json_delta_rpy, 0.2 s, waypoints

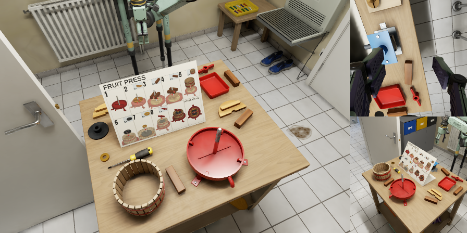R 570 -87 288, 6 -3 -100, -98 16 -6, 70. Base. Camera 1496 -192 857, -59 15 -80, 30 95 -4

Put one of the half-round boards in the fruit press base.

{"arm": {"position": {"x": 28.3, "y": -46.2, "z": -35.0}, "rotation": {"roll": -4.1, "pitch": 1.2, "yaw": 3.5}, "grip": 0.49}}
